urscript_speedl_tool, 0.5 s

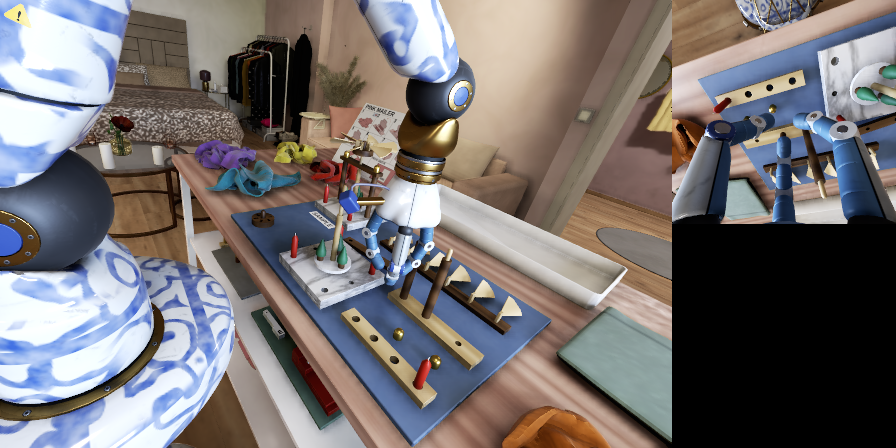R 123 264 379, 1 100 1, 19 -2 98, 26, tips 0 -21 146, 18 11 146, -18 11 146. Base. Camera 408, 7 47 88, 99 -14 0

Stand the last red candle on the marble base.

speedl(in_tool([-0.116, -0.165, 0.063, 0.02, 0.01, 0.14]), a=5)
rq_move(208)
set_thumb([0.000, 0.000, 0.000])
set_index([0.000, 0.000, 0.000])
set_middle([0.000, 0.000, 0.000])
set_base([0.000, 0.000, 0.000])
